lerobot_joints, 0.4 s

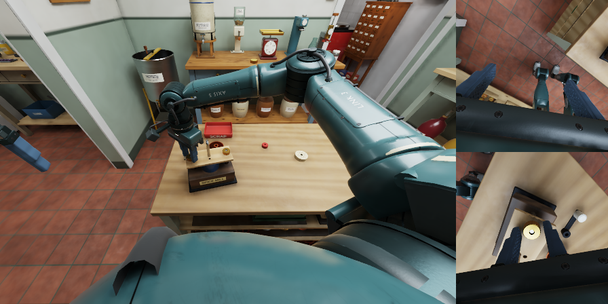R joints 98 19 -105 87 -82 78 -52, 484 -49 146, 0 0 -100, 88 47 0, 36. L joints 121 60 -104 106 -72 98 -135, 421 292 300, 0 0 -100, 0 -100 0, 110. Torso joints 401. Base. Head -23 46. Camera 104 -31 530, 64 -27 -72, -39 -92 0
{"right_j1.pos": 97.9, "right_j2.pos": 18.9, "right_j3.pos": -104.9, "right_j4.pos": 86.9, "right_j5.pos": -81.5, "right_j6.pos": 78.1, "right_j7.pos": -52.2, "right_grip.pos": 33, "left_j1.pos": 120.8, "left_j2.pos": 60.3, "left_j3.pos": -104.1, "left_j4.pos": 106.1, "left_j5.pos": -72.0, "left_j6.pos": 98.2, "left_j7.pos": -134.7, "left_grip.pos": 100, "t1.pos": 400.8, "forward.pos": 0.0, "left.pos": 0.0, "turn_left.pos": 0.0, "pan.pos": -22.8, "tilt.pos": 45.8}

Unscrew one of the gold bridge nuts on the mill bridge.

{"right_j1.pos": 99.5, "right_j2.pos": 18.4, "right_j3.pos": -107.4, "right_j4.pos": 86.9, "right_j5.pos": -79.9, "right_j6.pos": 76.1, "right_j7.pos": -0.4, "right_grip.pos": 33, "left_j1.pos": 120.6, "left_j2.pos": 60.5, "left_j3.pos": -104.3, "left_j4.pos": 106.4, "left_j5.pos": -72.3, "left_j6.pos": 97.9, "left_j7.pos": -134.7, "left_grip.pos": 100, "t1.pos": 403.5, "forward.pos": 0.0, "left.pos": 0.0, "turn_left.pos": 0.0, "pan.pos": -22.7, "tilt.pos": 45.7}
